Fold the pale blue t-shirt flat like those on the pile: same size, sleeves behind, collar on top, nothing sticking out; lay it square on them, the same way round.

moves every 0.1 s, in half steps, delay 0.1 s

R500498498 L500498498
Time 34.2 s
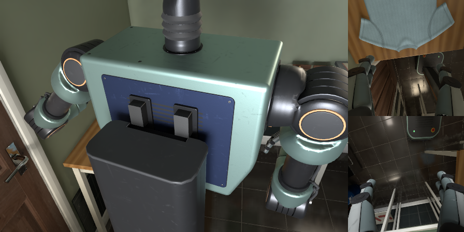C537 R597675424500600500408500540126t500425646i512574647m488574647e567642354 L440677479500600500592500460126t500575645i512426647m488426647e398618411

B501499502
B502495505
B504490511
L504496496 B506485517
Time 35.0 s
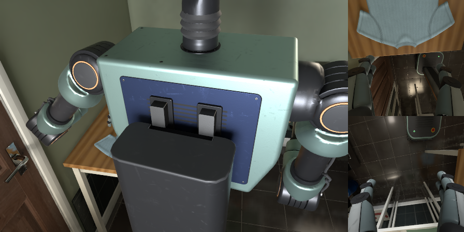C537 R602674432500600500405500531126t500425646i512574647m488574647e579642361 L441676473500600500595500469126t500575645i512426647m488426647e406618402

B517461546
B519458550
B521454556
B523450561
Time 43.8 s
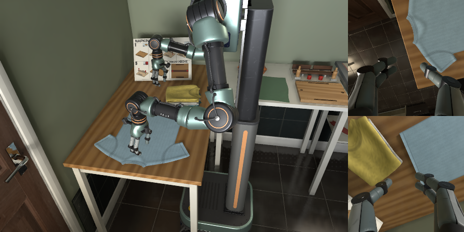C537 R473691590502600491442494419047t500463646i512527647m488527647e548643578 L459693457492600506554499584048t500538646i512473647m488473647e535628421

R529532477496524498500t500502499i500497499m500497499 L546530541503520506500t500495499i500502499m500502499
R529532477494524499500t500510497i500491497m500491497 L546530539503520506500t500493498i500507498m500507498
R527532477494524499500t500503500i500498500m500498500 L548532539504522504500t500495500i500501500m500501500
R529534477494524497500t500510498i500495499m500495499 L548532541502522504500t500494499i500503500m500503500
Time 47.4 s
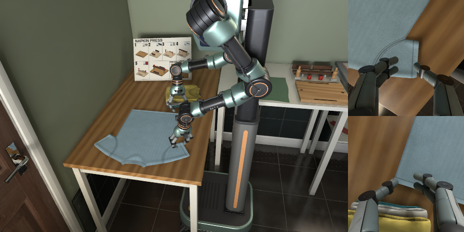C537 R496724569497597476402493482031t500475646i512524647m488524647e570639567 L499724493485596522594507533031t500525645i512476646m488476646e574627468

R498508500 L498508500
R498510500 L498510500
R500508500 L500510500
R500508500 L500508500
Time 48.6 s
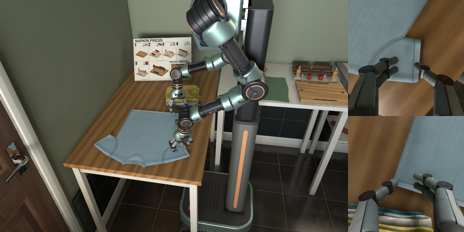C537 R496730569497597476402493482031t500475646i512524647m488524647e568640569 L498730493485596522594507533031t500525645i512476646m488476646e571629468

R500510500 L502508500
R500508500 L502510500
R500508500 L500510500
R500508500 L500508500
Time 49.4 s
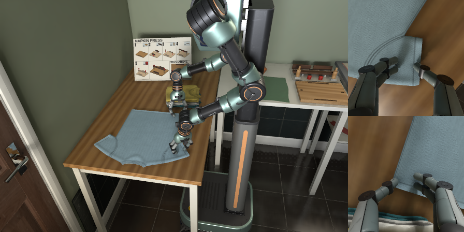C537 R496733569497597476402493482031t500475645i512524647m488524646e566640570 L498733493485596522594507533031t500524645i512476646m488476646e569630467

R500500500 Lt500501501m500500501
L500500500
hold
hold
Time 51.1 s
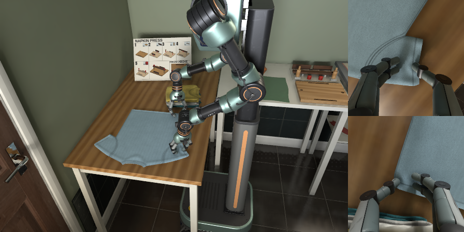C537 R495733569497597476402493482024t500479645i512519647m488520646e566641569 L498733493485596522594507533024t500521645i512480646m488479646e569630467

R494504497t500504500i500495500m500496500 L492502497i500504501m500503501
R494504497t500504500i500495500m500496500 L492504497t500496500i500505500m500503501
R494504497t500504501i500495500m500496501 L492504497t500495500i500506500m500503501
R494502497t500504501i500495500 L494504497t500495500i500506500m500503501
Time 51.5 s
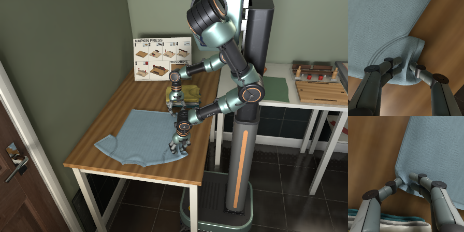C537 R494733568497597476402492482014t500483645i512513647m488516646e565641569 L496733492485596522594507534014t500516645i512485647m488485646e568631467

R494504497t500504500i500495500m500497501 L494504499t500496500i500506500m500503501
R494504497t500505500i500495500m500496501 L494502499t500496500i500506500m500503501
Rt500506500i500495500m500496501 L496504500t500496500i500506499m500503501
Ri500495500m500496501 Lt500496500i500506499m500503501
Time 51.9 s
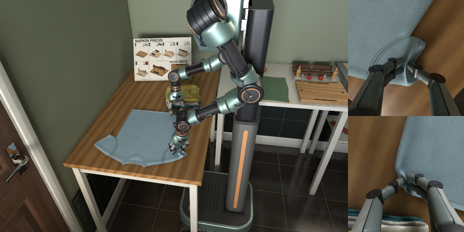C537 R492733568497597476402492482004t500488646i512508647m488511646e564641569 L495733492485596522594507533003t500511645i512492647m488490646e567631466

Rt500506500i500495500m500496501 Lt500495500i500506500m500503501
Rt500506499i500494499m500501500 L502504500t500495500i500505500m500503501
Rt500507499i500495499m500501500 Lt500494500i500506500m500499501
Rt500509496i500493497m500494498 Lt500492496i500507496m500505498
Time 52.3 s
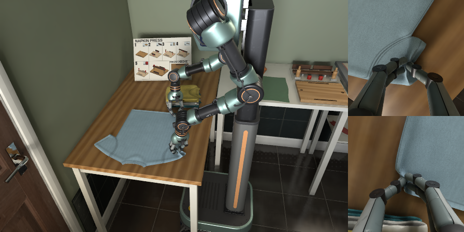C537 R492733568497597476402492482000t500491647i512505648m488509647e564641569 L495733492485596522594507533000t500508647i512495648m488492646e567631466

Rt500517491i500486493m500486495 Lt500482490i500516492m500513494
Rt500526484i500478488m500479491 Lt500473483i500523487m500521490
Rt500527483i500477487m500479490 Lt500473483i500524487
Lm500519491
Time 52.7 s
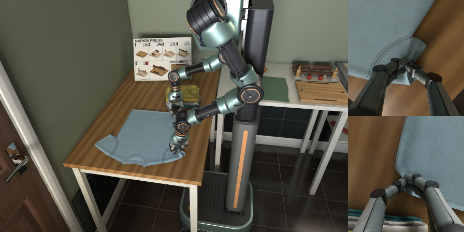C537 R492733568497597476402492482000t500494646i512503647m488508646e564641569 L495733492485596522594507533000t500506646i512496647m488494645e567631466

Rt500523485i500486491
Ri500490494
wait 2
R500498500501504494500 L500492500502506498500i500522488
R500494500501510488500 L498480500503512494500
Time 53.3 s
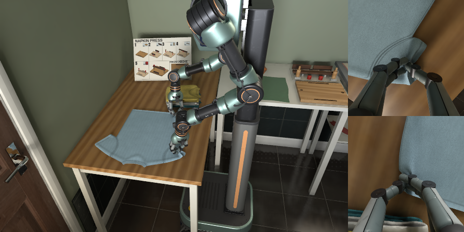C537 R492733568497597476402492482000t500497644i512494643m488508646e564641569 L495733492485596522594507533000t500506646i512497647m488494645e567631466

R496490500502512486500 L494472499503516494500
R494488499499510488500t500518489i500493496m500484493 L490470501503516494500
R494488501499510490500t500512494i500498499m500489496 L488470503503516494500
R496490502501510490500t500510495i500499500m500490497 L484472502503516494500
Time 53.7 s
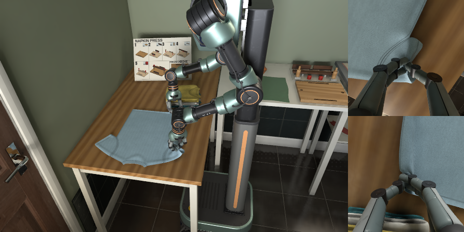C537 R492731568504597476401501489000t500496645i512494643m488508646e561641569 L494728492492596525597503523000t500506646i512497647m488495645e566632464

R494488501501512490500 L481472504503516494500
R492488501501512490500 L479472504503514494500
R494490501499510490500 L477474506501514492500
R492490501499510490500 L475476505501516492500
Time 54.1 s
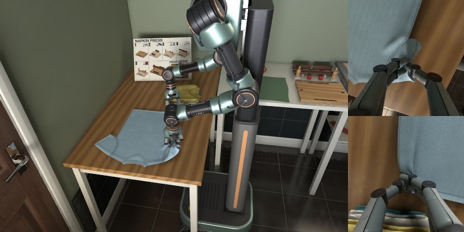C537 R490729568509597476400509498000t500496645i512495644m488508646e557642569 L489722493500596527599497511000t500506646i512497647m488495645e561635463

R490490503499510490500 L471478505501516494500
R490492503499510490500 L471480505501514494500
R490492503499510490500 L469482507501514494500
R492492503499512490500 L467482508499516494500
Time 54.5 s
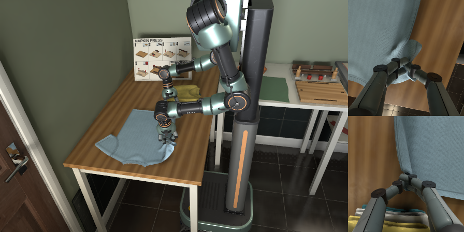C537 R488728569514596475401516504000t500496645i512495644m488508646e554642570 L484718494506596527600493502000t500506646i512497647m488495645e556637463

R490492503499512490500 L465484508499516494500
R490494503499510490500 L463486508499516494500
R490496503499510490500 L463488508499516494500
R490496503499510490500 L463490508497514494500
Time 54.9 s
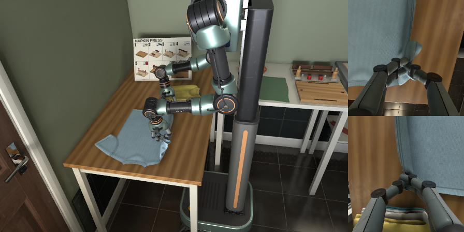C537 R486726569519594473403523512000t500496645i512495644m488508646e549643572 L477715495513596525599489490000t500506645i512497647m488495645e546641465

R488494503499510490500 L463492510497514494500
R490496503499510490500 L465494508497514494500
R494498501 L477496506498510496500
R500498500
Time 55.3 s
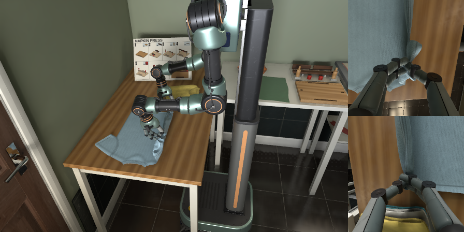C537 R484726570524593471406530519000t500496645i512495644m488508646e544643574 L469714497520596522597484481000t500506645i512497647m488495645e535643468

hold
hold
hold
hold
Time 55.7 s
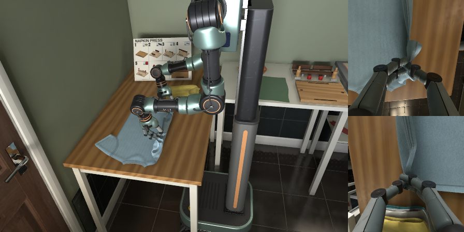C537 R484726570524593471406530519000t500496645i512495644m488508646e543643574 L469714497520596522597484480000t500506645i512497647m488495645e534643469

hold
L502498500
L504498500
hold
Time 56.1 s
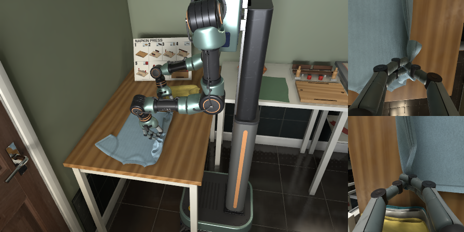C537 R484726570524593471406530519000t500496645i512495644m488508646e543643574 L469714497520596522597484480000t500506645i512497647m488495645e534643469

hold
hold
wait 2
R496496502498506496500 L484496502498506498500
R492494503499510494500 L467496506496514498500
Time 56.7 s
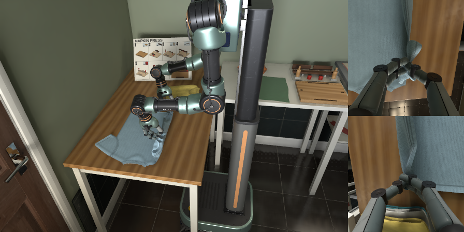C537 R484726570524593471407530519000t500496645i512495644m488508646e543643575 L469714497520596522597484480000t500506645i512497647m488495645e532643469

R487494505499512492500 L457496509494516495500
R487498505497512490500 L461502510494516495500
R489500505497510490500 L463504508494516495500
R492500503497510490500 L467506508494516495500
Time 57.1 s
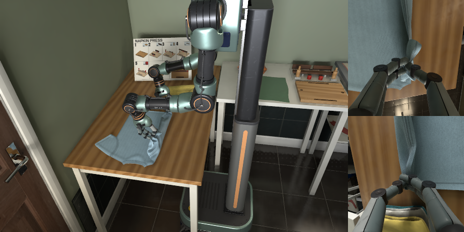C537 R481725570527591468410535525000t500496645i512495644m488508646e539643577 L461714499525595516594481472000t500506645i512497647m488495645e523643472

R492500501497510490500 L467506508492516495500
R490502503497510492500 L469508509492516497500t500474484
R492504503497510492500 L467512508492518497500
R492504503497512492500 L471514507492518497500
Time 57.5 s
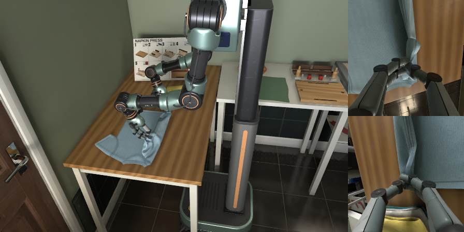C537 R479725571531588464415543531000t500496645i512495644m488508646e533642580 L454716500529595509589476462000t500506645i512497647m488495645e513642477

R492504503497510490500 L473514507492516497500
R492504501497510490500 L475516505492516497500
R494504501497510492500 L477518506492516497500
R496506502497510492500 L479520506492516499500
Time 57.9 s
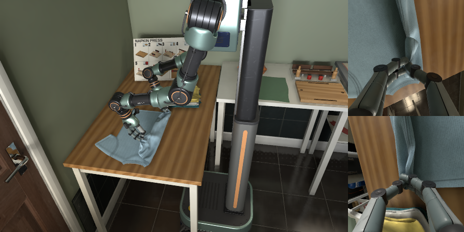C537 R477727571534585460421549536000t500496645i512495644m488508646e527640583 L448719502533595500583471453000t500506645i512497647m488495645e502639481

R496506502497510492500 L483520506492518499500
R496506502495510491500 L485520504492518499500
R498506502495510491500 L488522503492518499500
R498506502495510489500 L492522503492516499500
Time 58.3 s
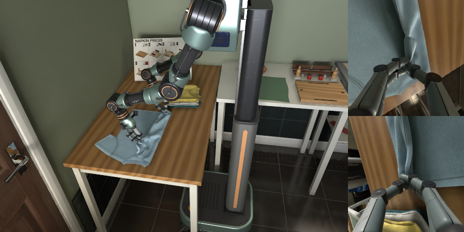C537 R476728571537581455427555540000t500496645i512495644m488508646e522639586 L444724502534594491577467445000t500506645i512498647m488495645e493635485

R498506500497510490500 L496522504492518501500
R500506500497510492500 L498520502492516501500
L500512500494510499500
L500502498498504500500
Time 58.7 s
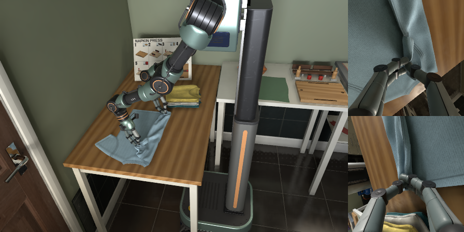C537 R475730572539577450434561543000t500496645i512495644m488508646e515636589 L443729503532593481569463438000t500506645i512498647m488495645e485630489

hold
R502498500
hold
hold
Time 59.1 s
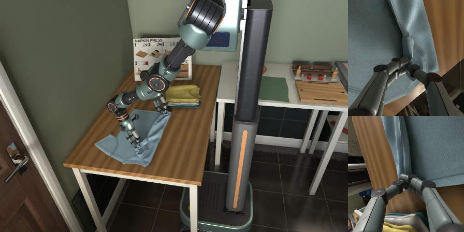C537 R476730572539577449434562544000t500496645i512495644m488508646e514635589 L443730503532592480568462437000t500506645i512498647m488495645e483628490

hold
hold
R502496498 L504496498
R504494498
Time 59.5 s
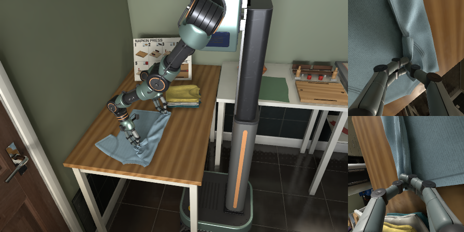C537 R475730572539577449434562544000t500496645i512495644m488508646e514635589 L442730503532592480568463437000t500506645i512498647m488495645e483628490

hold
hold
hold
L502496498
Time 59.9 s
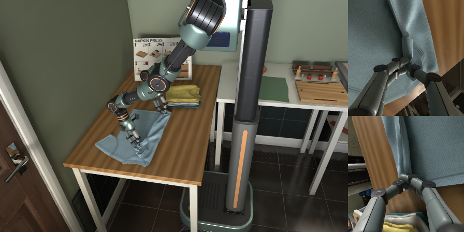C537 R476730572539577450434561544000t500496645i512495644m488508646e515636589 L443729503532592480568463437000t500506645i512498647m488495645e484629489

Rt500508495i500500499m500492496 Lt500477487i500518490m500515493
R500498500t500499498i500510501m500499498 L502498498t500491493i500504495m500504497
Rt500488500i500514502m500508500 L500498500t500508499i500489499m500491501
R498496502t500484501i500521503m500511500 L498498502t500514500i500484499m500486501
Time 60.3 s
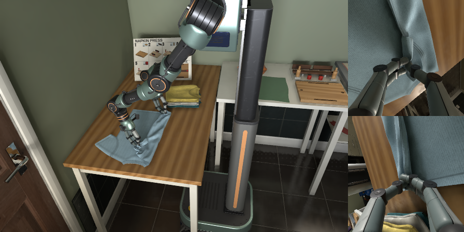C537 R475730572539577449434562544000t500496644i512496642m488508646e515635589 L443729503532592480568463437000t500506645i512496646m488494645e484629489

R498496504t500482503i500521505m500512501 L498498502t500516501i500483500m500485502
R498496504t500489502i500517504m500507501 L498496504t500510501i500489501m500491501
R498498502t500497500m500502500 Lt500503501i500496501m500497501
R498496502 L502496502
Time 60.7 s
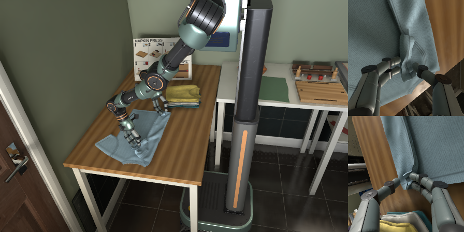C537 R474730573539577449434562544022t500479646i512517647m488520647e513635590 L442729504532592480568462437024t500521645i512480646m488480646e481627490

R498496502t500501500 L500498502t500499500i500501500m500501500
hold
R498498500 L498496502
R498496502 L500496502
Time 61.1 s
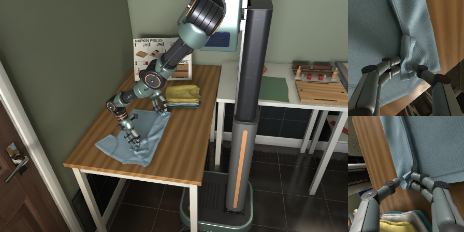C537 R474730573539577449434562544022t500480645i512519647m488519646e512634590 L441730504532592480568462437022t500520645i512480647m488481647e478624491

hold
hold
hold
hold
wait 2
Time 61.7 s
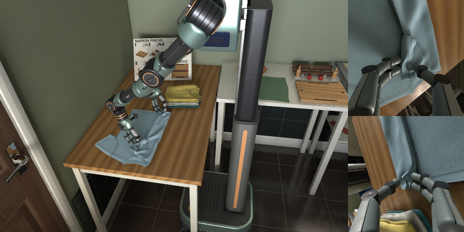C537 R473729573539577450434562544022t500480645i512519647m488519646e511634591 L441729505532592480568463437022t500520645i512480647m488481647e477623491

L504496498
hold
hold
hold
R502500498502498504500t500496500i500504500m500504501 L504500498504500502500t500505500i500496500m500496500
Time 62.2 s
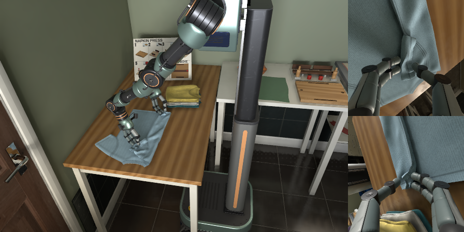C537 R473729573539577449434562544022t500480645i512519647m488519646e511634591 L441729505532592480568462437022t500520645i512480647m488481647e478624491

R504502498505496511500t500488500i500512500m500512501 L506500499508500505500t500512500i500489500m500488500
R506500499506494515500 L509500495509500507500i500489500
R508500497508494517500 L506500497509500509500
R506500499510492517500m500506500 L506502499511498509500
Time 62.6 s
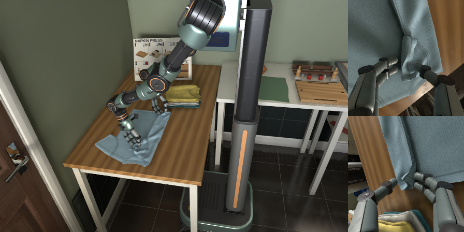C537 R473730573535581452430556543038t500471646i512527647m488526647e517637589 L441730505530594484569467436040t500529646i512473647m488472647e485630489

R504504498510492517500m500505500 L504504500513498509500
R502504500510490519500m500506500 L502504498513500509500
R504504498510490521500 L502502500513500509500
R504502498512488523500m500507501 L504502500515500510500
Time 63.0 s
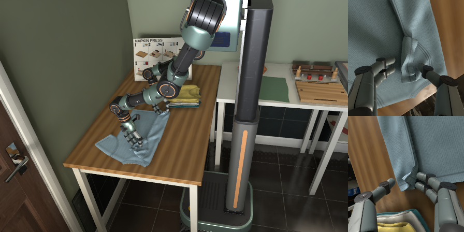C537 R474730573527588460421544542044t500468646i512531647m488528646e526640584 L442731505524597492572477434046t500532645i512469647m488469647e493635486

R506502499512488523500m500507501 L506502501517498512500
R506502499512488523500m500507501 L504500502515498512500
R504504498513488526500m500506501 L502498502515500510500
R502502500513490526500 L497498506513500507500
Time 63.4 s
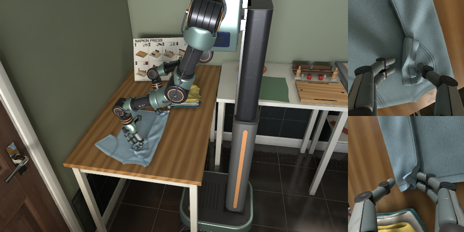C537 R474731573515594469412527538046t500468646i512531647m488531646e537642580 L442731505516599502573489433046t500532645i512469647m488469647e501638483

R502500500512490523500 L495498506511500507500
R498498502510494521500 L491496509511500507500
R494498503508498519500m500499500 L489494513511500507500
R485496504506500517500m500496500 L487494513511500507500
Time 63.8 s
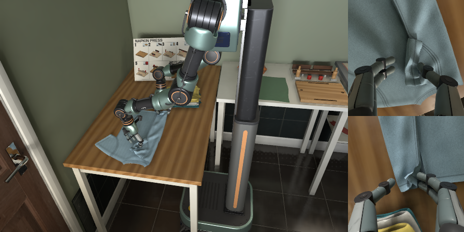C537 R474731574501597478406508534048t500468646i512531647m488535647e546643575 L441731507511599511574499432046t500532645i512469647m488469647e504640480

R481496504506500517500 L485496512511500507500
R477496506506500519500 L483496512511500507500
R477496506506500517500 L484496514510500505500
R475496505505500513500 L486496515508500503500
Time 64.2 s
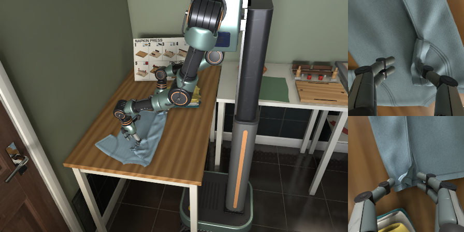C537 R470731575489598482406495534046t500468646i512531647m488532647e549643573 L437730510506598519573508433046t500532645i512469647m488469647e503640479

R475496505 L486496515
R475498507502500504500 L484498514504500500500
R473498509 L484498516
R475498507502500504500 L484498514504500500500
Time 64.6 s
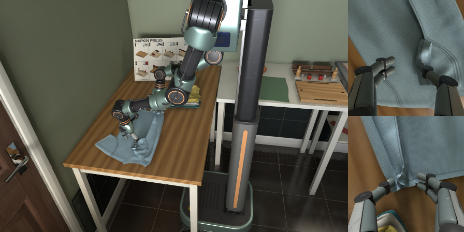C537 R463731577482597484407489534046t500468646i512531647m488532647e546643574 L433730513505597523573512433046t500532645i512469647m488469647e498638480

R475498507 L489498513
R481498506 L491496509504500500500
R483496504500500502500 L493496509
R488494503 L493492507
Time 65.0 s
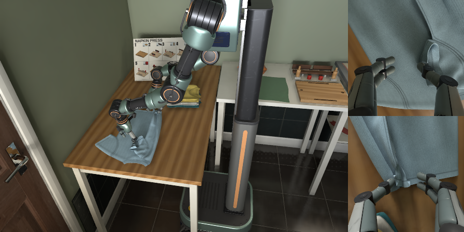C537 R459731578481597485407487534046t500468646i512531647m488532647e542643575 L431730516505597525573513433046t500532645i512469647m488469647e496637481

R490490503 L493490507
R490486503 L495486506
R492482501 L495482506
R494478501 L497480506
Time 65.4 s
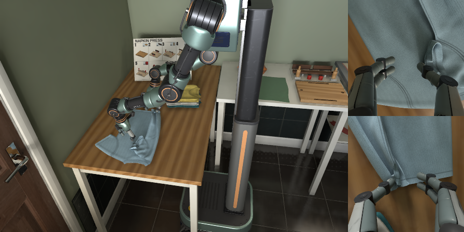C537 R456729578481597485407487534046t500468646i512531647m488532647e541643575 L429729517505597525573514433046t500532645i512469647m488469647e494636482

R496478502 L498480504
R498480500 L500482502
R498484500 L500482502
R500490500
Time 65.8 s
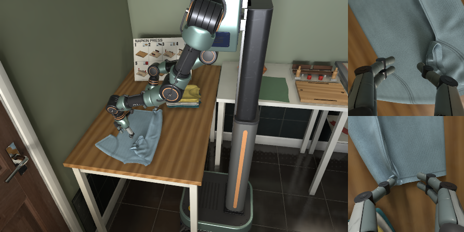C537 R455725579480597485407487534046t500468646i512531647m488532647e541643575 L428725518505597525573514433046t500532645i512469647m488469647e495636482

hold
L500498500
hold
hold
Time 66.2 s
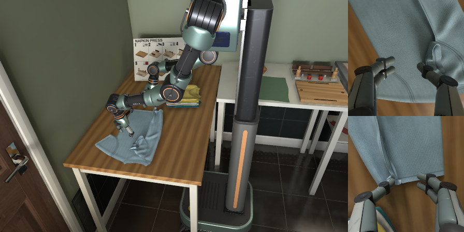C537 R455724579481597485407487534046t500468646i512531647m488532647e541643575 L428724518505597525573514433046t500532645i512469647m488469647e496636483

hold
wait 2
R504498496500498500500t500496500i500504500m500503500 L509496491500498502500t500496500i500504500m500504500
R509498495500496498500t500495500i500505500m500504500 L514494481500494504500t500495500i500505500m500505500
R513498491500494498500t500496500 L521492472499490506500t500495500i500505500m500505500
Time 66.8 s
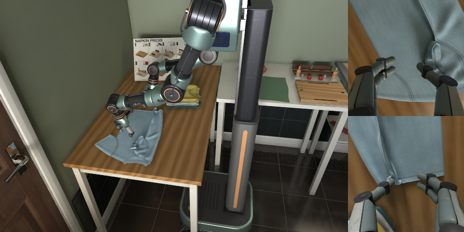C537 R455724579481597484406487533049t500466645i512532647m488533647e541643575 L429724517504597525574514434043t500530645i512471647m488470647e496637482

R515498490498494496500 L526492469499486506500t500495500i500505500m500505500
R515500488498492496500 L530494465499484508500i500502500m500502500
R515500490499490494500 L528494463499482508500t500490497i500507498m500507498
R515502490499490494500 L528496465499480510500t500497499i500502499m500503499
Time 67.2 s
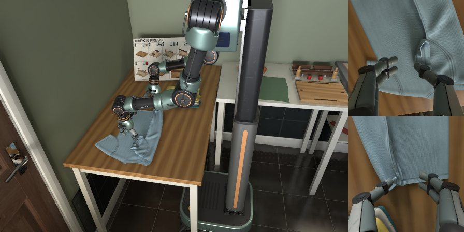C537 R457724576484597483405490528054t500464645i512535647m488535647e541643574 L433722511497597525579518441032t500525645i512475647m488475647e507641478

R513500491499490494500 L528498467497478510500t500493498i500506499m500507499
R511502493498490496500 L527500473497480510500t500504502i500499501m500499501
R511504495498492496500 L523500476497480510500m500498501
R511508495 L520508482497482508500
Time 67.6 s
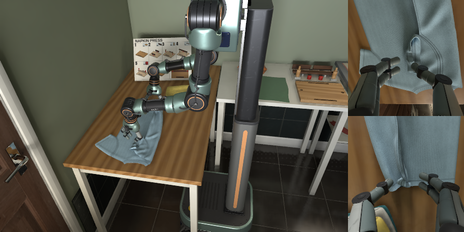C537 R460725575489598481403494521054t500464645i512535647m488535647e541643573 L438722504487597522585522453024t500521645i512479646m488480646e519643474

R506512497 L520514486495484508500
R506514497 L515518490495486506500
R504514498 L511516495497488506500
R502514500 L506516499
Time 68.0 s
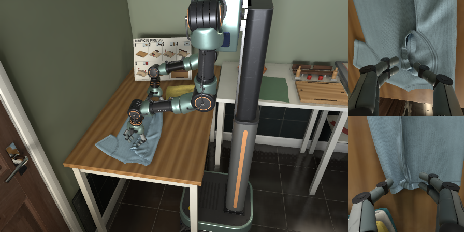C537 R461727574491598481402495520054t500464645i512535647m488535647e540642574 L441725501480596517589525463029t500524646i512478646m488477646e526643474

R502512500 L504512498
R502512500 L500510498
R502510498 L500508500
R502508500 L502506500
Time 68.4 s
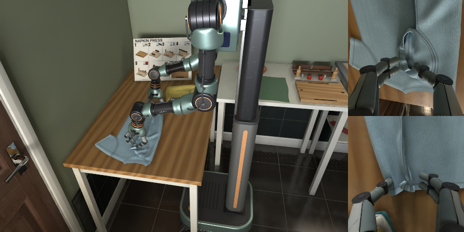C537 R461731574491598481402495520054t500464645i512535647m488535647e540642574 L441728501479596517590526464029t500524646i512478646m488477646e526643474

R502506500 L502504500
hold
hold
hold
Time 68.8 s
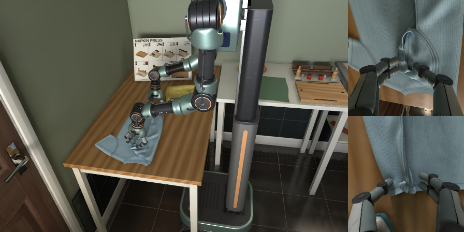C537 R461732574491598481402495520054t500464645i512535647m488535647e539642575 L441729501479596517590526464029t500524646i512478646m488477646e526643474

hold
hold
L500500500
hold
hold
L502498500
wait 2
R500500498
R500502498
